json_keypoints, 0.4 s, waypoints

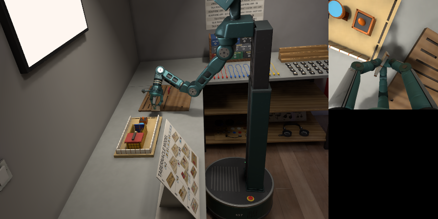R 562 -3 91, 18 9 -98, -4 -99 -10, 4, tips 0 -14 153, 7 4 152, -7 4 151. Base. Camera 107 1624 992, 21 -85 -48, -98 -17 -11
{"arm": {"points": [541.3, -13.8, 208.3, 562.9, 8.7, 91.9, 561.9, -14.8, 89.5], "thumb": [0.0, -13.6, 152.5], "index": [7.1, 4.1, 152.0], "middle": [-7.4, 4.3, 151.2]}, "base": [0.0, 0.0, 0.000]}

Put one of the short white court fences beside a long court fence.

{"arm": {"points": [543.5, 14.0, 182.6, 563.2, 36.9, 66.1, 564.4, 17.1, 64.1], "thumb": [0.0, -2.7, 147.5], "index": [1.9, -4.0, 147.8], "middle": [-3.3, -3.8, 147.4]}}
